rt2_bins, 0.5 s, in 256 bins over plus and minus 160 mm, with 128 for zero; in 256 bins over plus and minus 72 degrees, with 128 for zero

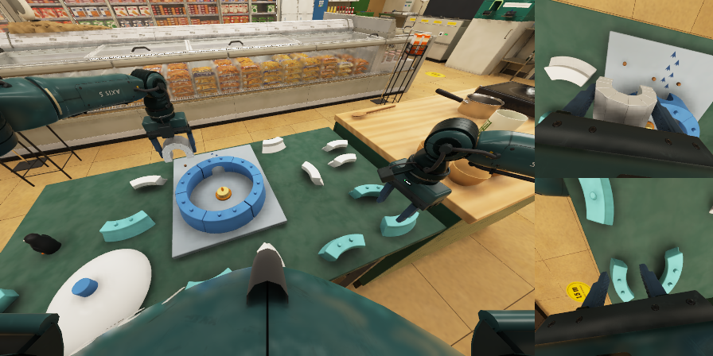R 378 -323 95, 0 0 -100, 94 35 0, 54. L 591 298 117, 0 1 -100, 31 -95 -1, 89. Base. Head 0 46. Camera 110 0 482, 70 0 -72, 0 -100 0

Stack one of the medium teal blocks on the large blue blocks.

0 128 80 125 128 128 128 130 165 61 120 128 128 130 70 128 128 128 128 128
